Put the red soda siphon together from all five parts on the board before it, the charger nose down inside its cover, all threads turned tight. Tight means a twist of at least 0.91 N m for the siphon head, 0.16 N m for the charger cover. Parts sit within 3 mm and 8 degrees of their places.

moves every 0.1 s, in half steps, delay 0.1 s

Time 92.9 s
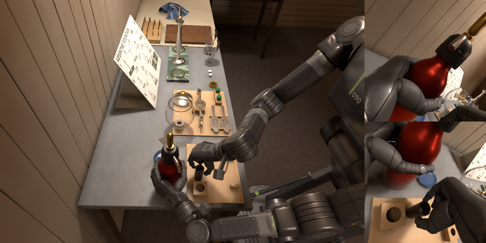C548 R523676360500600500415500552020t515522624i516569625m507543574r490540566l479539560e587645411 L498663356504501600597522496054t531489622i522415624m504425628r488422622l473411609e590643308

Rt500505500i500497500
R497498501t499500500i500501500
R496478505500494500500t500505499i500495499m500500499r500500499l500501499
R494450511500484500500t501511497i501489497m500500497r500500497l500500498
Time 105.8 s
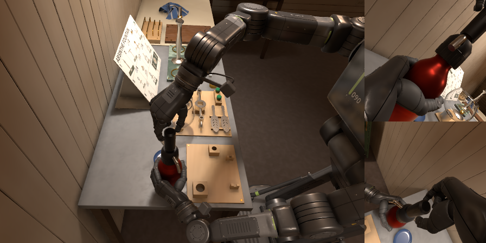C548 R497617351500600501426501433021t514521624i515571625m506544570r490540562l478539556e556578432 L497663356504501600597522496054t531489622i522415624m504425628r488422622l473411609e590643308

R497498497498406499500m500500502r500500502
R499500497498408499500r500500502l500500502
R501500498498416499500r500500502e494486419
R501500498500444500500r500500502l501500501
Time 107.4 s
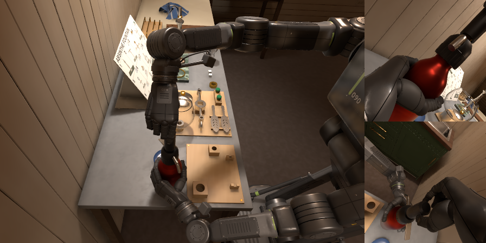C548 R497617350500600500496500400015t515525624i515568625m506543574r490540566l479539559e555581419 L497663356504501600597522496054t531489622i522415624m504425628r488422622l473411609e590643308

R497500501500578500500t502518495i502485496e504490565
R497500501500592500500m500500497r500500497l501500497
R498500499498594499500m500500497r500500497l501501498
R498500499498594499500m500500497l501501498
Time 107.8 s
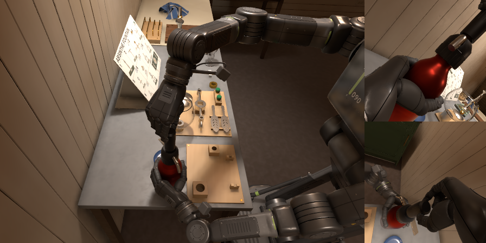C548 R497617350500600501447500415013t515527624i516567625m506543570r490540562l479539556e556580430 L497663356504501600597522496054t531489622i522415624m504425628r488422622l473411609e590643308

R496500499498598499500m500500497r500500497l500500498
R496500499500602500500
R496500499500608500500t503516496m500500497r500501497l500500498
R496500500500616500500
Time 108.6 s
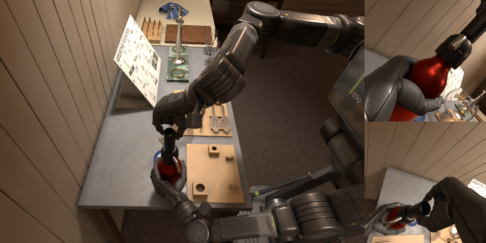C548 R497617350500600499412500547014t514526624i516566625m506544564r490541557l479541552e556570412 L497663356504501600597522496054t531489622i522415624m504425628r488422622l473411609e590642308

R499500502500584500500m500501499l500501499
R499500504501574498500t505518495r500501499
R499500504501552498500
hold
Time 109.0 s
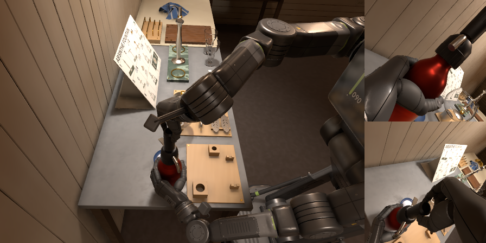C548 R497617350499600500450500587014t514526624i516566625m506545563r490542556l478542551e560572391 L497663356504501600597522496054t531489622i522415624m504425628r488422622l473411609e590642308

hold
hold
R497500503499494497500t503511497i501492498
R497500503499482497500t500502500i500499500e489490530
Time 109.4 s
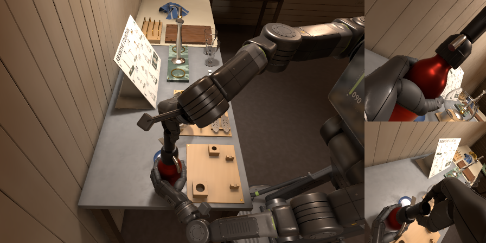C548 R497617350499600500455499589014t514526624i515566625m506545563r490542556l478542551e562573386 L497663356504501600597522496054t531489622i522415624m504425628r488422622l473411609e590642308

R497500503499456497500t499499500i500501500
R497500503500432500500t499499500i500502500
R499500504499416497500t499499500i500502500
R500502504499398497500t499499499i500503500e479492620
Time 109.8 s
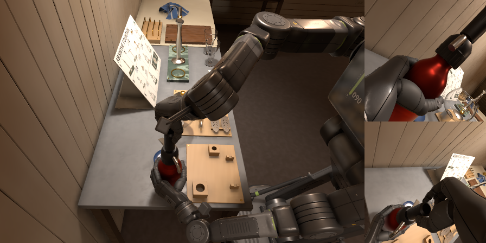C548 R496617350499600501428499570019t515523625i515568625m506545563r490542556l478542551e558571397 L497663356504501600597522496054t531489622i522415624m504425628r488422622l473411609e590643308

R499500502499382497500i500501500
R501502503499372497500e495502624
R500500500499374497500
R500500500499382497500t500499500i500501500m500499502r500499502l500499501e505516583
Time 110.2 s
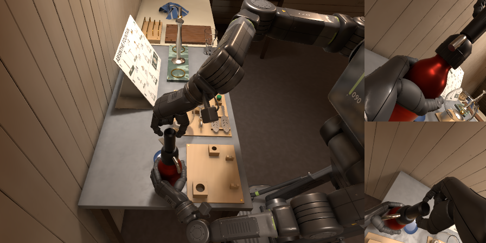C548 R497617351500600501400500498020t514522624i515569625m506545563r490542556l478542551e555570420 L497663356504501600597522496054t531489622i522415624m504425628r488422622l473411609e590643308

R501500498498392499500t501499500i500502500m500499506r500499504l500498504
R499500497498398499500m500499508l500499503
R499498497498402499500m500499507r500499507l501499505
R496498499498406499500i500501500m500500505r500499505
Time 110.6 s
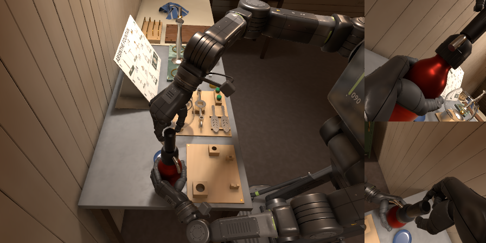C548 R497617350500600501427501432021t515521624i515571625m506543569r490541560l478540554e556575432 L497663356504501600597522496054t531489622i522415624m504425628r488422622l473411609e590643308

R498500499498404499500r500499505l500500503
R499500497498402499500t500501501m500500502r500500502l500500502
R501500498498410499500m500500502r500500502l500500502
R501500498497442501500e497490445
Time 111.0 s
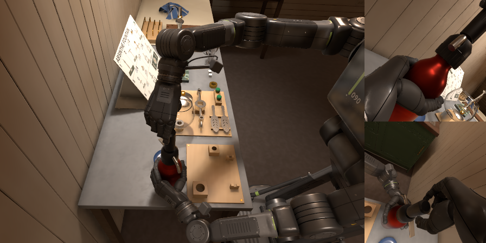C548 R497617350500600500483500401021t515521624i515572625m506543573r490540565l478540558e555581426 L497663356504501600597522496054t531489622i522415624m504425628r488422622l473411609e590643308

hold
Rl501499501
R499500502500500500500
Rt500502500i500501501
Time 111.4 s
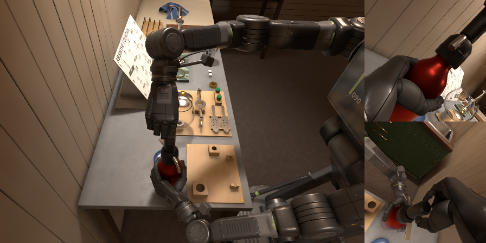C548 R497617350500600499501499400021t515522625i515572625m506543574r490540566l479539559e555580419 L497663356504501600597522496054t531489622i522415624m504425628r488422622l473411609e590643308

R498498499t500506500i500497501
R497498497503502499500i500496500
R497498497503506499500t500506500i500494500
R498500499500510500500t500501500i500494500
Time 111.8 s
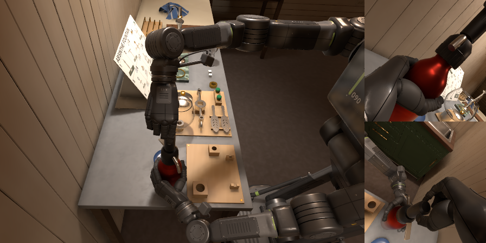C548 R497617350500600500500500400016t515526625i515569626m506543574r490540566l479539560e555580418 L497663355504501600597522496054t531489622i522415624m504425628r488422622l473411609e590643308

R498500499500514500500t500501499i500494500
R498500499500520500500t500507498i500495498r500500499
R497500501502540501500t501515496i501490496m500500497r500500497l500500498
R497500503500566500500t503522494i502485495
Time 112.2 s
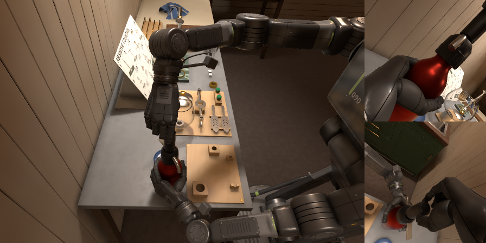C548 R497617350500600501488501401015t514525625i515566626m506543574r490540566l479539560e555580421 L497663355504501600597522496054t531489622i522415624m504425628r488422622l473411609e590643308

R497498501500584500500i502484495m500500497r500500497l501500497
R498500499499592502500m500500497r500500497l501501497
R498500499499594502500m500500497r500500497e502474522
R498500499498596499500m500500497r500500497l500500498e501494496
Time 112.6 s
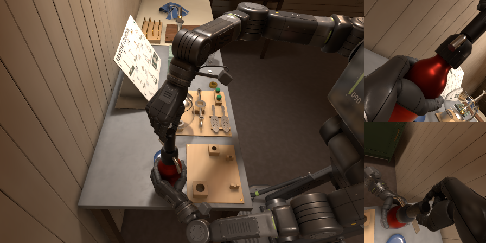C548 R497617350500600501437501422013t515527624i515567625m507543570r490540562l479539556e556577431 L497663355504501600597522496054t531489622i522415624m504425628r488422622l473411609e590643308

R496500499498602499500m500500497r500500497l500500498 Le502500501
R496500499500608500500
R496500500502616501500t502519495m500500497r500501497l500501498
R496500500502624501500
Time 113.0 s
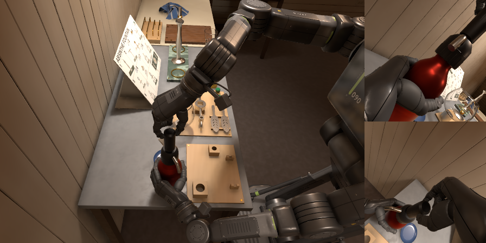C548 R497617350500600500402500481013t515527624i515567625m507543567r490540559l479540554e556574428 L497663356504501600597522496053t531489622i522415624m504425628r488422622l473411609e590643308

R495500502502628501500m500500497l500501498
R495500502502626501500
R497500503502604501500m500501498r499501499l500501499
R499500502502580501500
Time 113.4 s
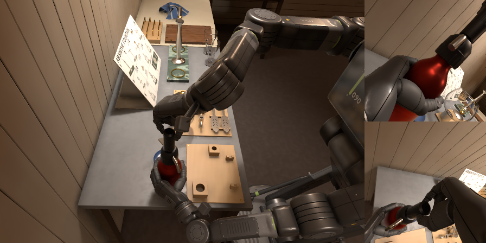C548 R497617350500600500420500561013t513526625i515566625m507543564r490541557l479541552e556572407 L497663356504501600597522496053t531488622i522415624m504425628r488422622l473410609e590643308

R499500504500564500500
R499500504501560498500t505520494m500501500r500502499
R499500504501546498500
R499500504501526498500
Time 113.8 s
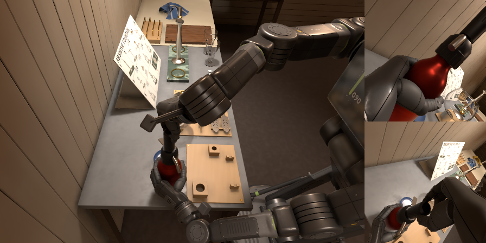C548 R497617350500600500454500589014t513527625i515566625m507545563r490542556l478541551e561574388 L497663355504501600597522496053t531489622i522415624m504425628r488422622l473410609e590643308

hold
R498498506500502500500
hold
hold
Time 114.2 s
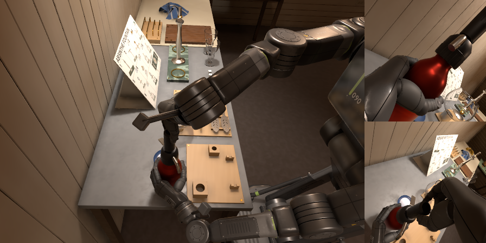C548 R497617350500600500460500592014t513527625i515566625m507545563r490543556l478541551e564574382 L497663355504501600597522496053t531488622i522415624m504425628r488422622l473410609e590643308

R497500503500492500500t504515496i502489497
R497500503501480498500t501505499i500496499e485494539
R496498505501460498500t500499500i500501500
R498498506499440497500t499499500i500501500
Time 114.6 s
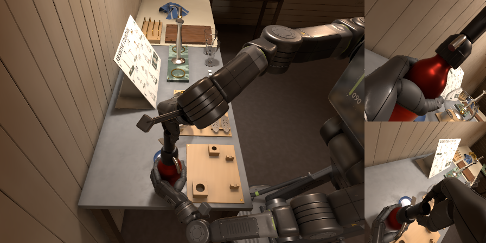C548 R497617350500600501452499588015t514525625i515566625m507545563r490543556l478541551e562574385 L497663355504501600597522496053t531488622i522415624m504425628r488422622l473410609e590643308

R498500506499426497500t499499500i500502500
R500502504499412497500t499499500i500503500e475492612
R501502503499392497500t499498499i500503500
R501502503499376497500t499499499
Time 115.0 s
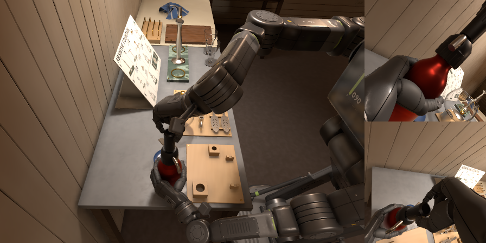C548 R496617350499600501414499552020t514522625i515569625m507545563r490543556l478541551e556572404 L497663355504501600597522496053t531489622i522415624m504425628r488422622l473410609e590643308

R501502503499370497500t499499499e497512618
R500500500499376497500
R500500500498384499500t501500500m500499505r500499502l500499504e505512572
R501500498498394499500i500501500m500498507r500498506l500499503
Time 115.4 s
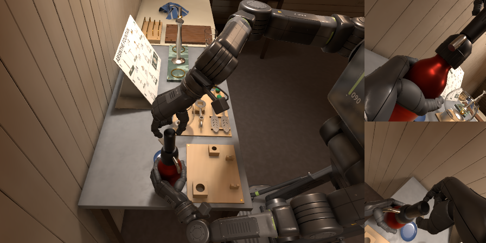C548 R497617350500600501404501471022t513521624i515570625m507545563r490543556l478541551e555574426 L497663355504501600597522496053t531489622i522415624m504425628r488422622l473410609e590643308

R500500500498398499500m500498508r500499504l501498506
R498500499498402499500t501501500m499500506r500499506l501499504
R498498499498404499500m499501504r500499505l501499504
R499500497498404499500m500500502l500500502
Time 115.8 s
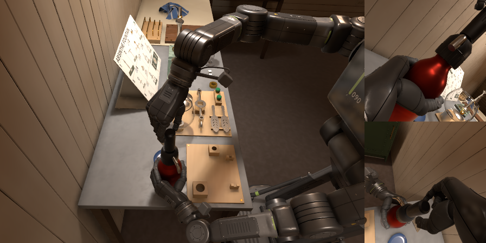C548 R497617350500600501445501417021t514521624i515572625m506543572r490541563l479539557e556579432 L497663355504501600597522496053t531489622i522415624m504425628r488422622l473410609e590643308

R501500498498404499500m500500502l500500502
R501500498498430499500r500500501
R501500498499466502500
hold
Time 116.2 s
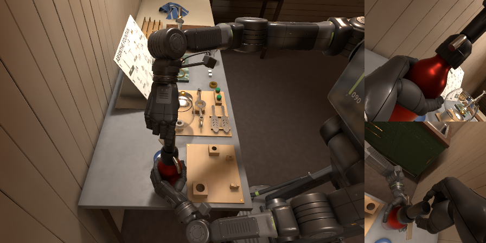C548 R497617350501600500496500400021t515522624i515572625m506543574r490540566l479539560e555582420 L497663355504501600597522496053t531489622i522415624m504425628r488422622l473410609e590643308

hold
R499500502500500500500
R498500499t500504500i500497500
R498500499500502500500t500505500i500496500
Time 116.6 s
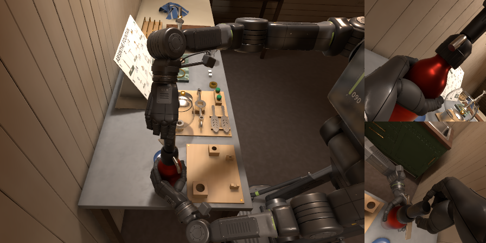C548 R497617350500600500497500400021t515522624i515572625m506543574r490540566l479539560e555582419 L497663355504501600597522496053t531489622i522415624m504425628r488422622l473410609e590643308

R498500499500506500500
R497500501500508500500t500504500i500496500
R498500499500512500500t501500500i500499500
R498500499500518500500t501506499i501493499m500500499r500500499l500500499
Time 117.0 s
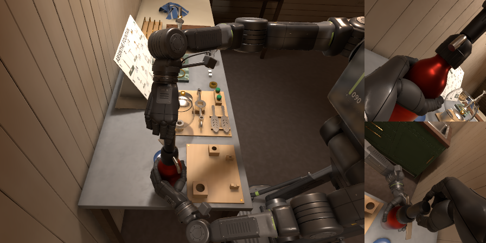C548 R497617350500600500493500400015t515526624i515569625m506543574r490540566l479539560e555582420 L497663355504501600597522496053t531489622i522415624m504425628r488422622l473410609e590643308

R497500501500532500500t502513497i502487497m500500497r500500497l501500497e503494537
R497500501500558500500t502517495i502484495
R499498502500580500500t502515496i501487496m500500497r500500497
R500500500500592500500t501509498i500492498m500500497r500500497l501500497
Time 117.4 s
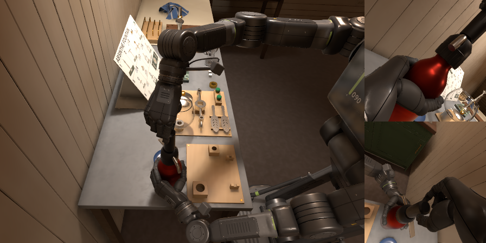C548 R497617350500600501465500406013t515527624i516567625m506543571r490540563l479539557e555581427 L497663355504501600597522496053t531489622i522415624m504425628r488422622l473410609e590643308

R500498500500594500500t501507499i500493499m500500497
R498498499500594500500t502509498i501491498m500500497r500500497
R498500499498600499500t502511498i502489498m500500497r500500497l500500498
R496500499498606499500t501507498i501493498m500500497l500500498
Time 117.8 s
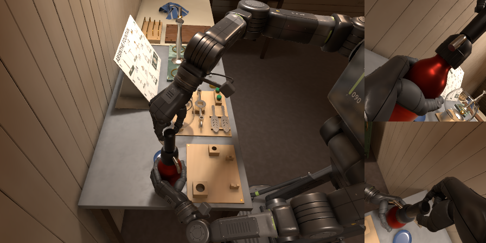C548 R497617350500600501416500446014t515527624i515567625m506543568r490540560l479539554e556575432 L497663355504501600597522496053t531489622i522415624m504425628r488422622l473410609e590643308

R496500500500614500500t501509498i501492498m500500497r500501498l500501498
R496500500500620500500t502511498i501491498
R497500501500626500500t502514497i501490498m500501498r499501499l500501499
R497500501502628501500t503516496i501489497r499501499l500501499e513492366
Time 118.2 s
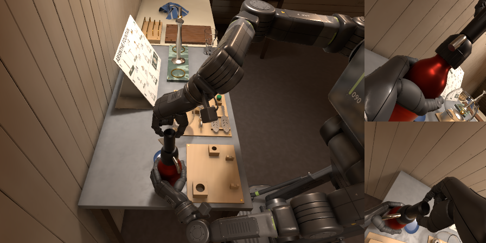C548 R497617350500600499402500521015t514525625i516566625m506543564r491541558l479540552e555572420 L497663355504501600597522496053t531488622i522415624m504425628r488422622l473410609e590643308

R499500502503610499500t504519495i502489497m500501499
R499498502503582499500t505521494i502487496m500501499r500501499l500501499
R499500502500558500500r500501499
R497500503500548500500t505519495
